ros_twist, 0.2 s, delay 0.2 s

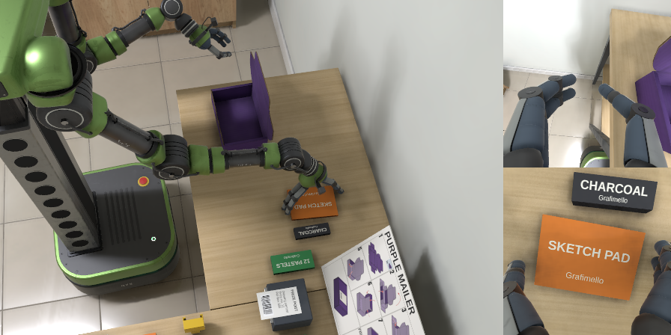R 695 -351 795, 2 -38 -93, -99 -13 4, 126, tips 0 -96 131, 12 94 133, -12 96 133. L 548 251 881, 74 -2 -67, -2 -100 0, 33, tips 0 26 146, 12 -24 146, -12 -24 146. Base. Camera 285 -1038 2434, 13 46 -88, 97 -24 2

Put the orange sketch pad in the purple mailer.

right_twist: {linear: {x: 0.000, y: 0.000, z: 0.000}, angular: {x: 0.00, y: 0.00, z: 0.00}}
right_gripper: {position: 0.126}
right_thumb: {thumb_x: 0.000, thumb_y: 0.052, thumb_z: 0.035}
right_index: {index_x: 0.000, index_y: 0.000, index_z: 0.000}
right_middle: {middle_x: 0.000, middle_y: -0.014, middle_z: 0.014}
left_twist: {linear: {x: 0.000, y: 0.000, z: 0.000}, angular: {x: 0.00, y: 0.00, z: 0.00}}
left_gripper: {position: 0.033}
left_thumb: {thumb_x: 0.000, thumb_y: 0.000, thumb_z: 0.000}
left_index: {index_x: 0.000, index_y: 0.000, index_z: 0.000}
left_middle: {middle_x: 0.000, middle_y: 0.000, middle_z: 0.000}
cmd_vel: {linear: {x: 0.000, y: 0.000}, angular: {z: 0.00}}
